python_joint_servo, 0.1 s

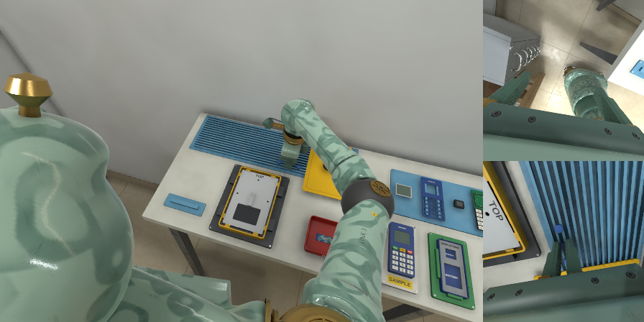R joints 75 27 -73 61 102 -103 -16, 596 -232 23, -1 0 -100, 98 -18 -1, 9. L joints 98 73 -97 125 118 -102 84, 388 323 132, 0 0 -100, 0 -100 0, 110. Torso joints 315. Base. Camera 64 -167 751, 58 9 -81, 14 -99 -1
right.servo_j([1.308, 0.473, -1.282, 1.064, 1.780, -1.803, -0.273])
right.gripper.move(0.009)
left.servo_j([1.710, 1.272, -1.689, 2.180, 2.054, -1.777, 1.464])
left.gripper.move(0.110)
torso.move(0.315)
base.move(0.000, 0.000, 0.000)

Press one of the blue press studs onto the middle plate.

right.servo_j([1.314, 0.474, -1.282, 1.067, 1.786, -1.812, -0.267])
right.gripper.move(0.000)
